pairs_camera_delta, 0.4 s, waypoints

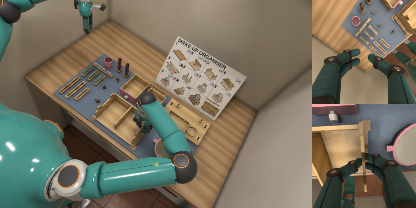R -65 114 1023, -13 54 83, 82 53 -21, 0, tips 0 -10 144, 12 7 146, -12 7 146. L -313 -345 979, -18 52 84, 8 86 -51, 16, tips 0 17 145, 12 -16 146, -12 -16 146. Base. Camera 1020, 17 -52 -84

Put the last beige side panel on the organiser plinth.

R: position x=-1 y=+2 z=+3 grip=+1 thumb thumb_x=+0 thumb_y=+26 thumb_z=-16 index index_x=+0 index_y=-22 index_z=-13 middle middle_x=+0 middle_y=-21 middle_z=-12 | L: position x=+0 y=+0 z=+0 grip=+1 thumb thumb_x=+0 thumb_y=-1 thumb_z=+0 index index_x=+0 index_y=+0 index_z=+0 middle middle_x=+0 middle_y=+0 middle_z=+0
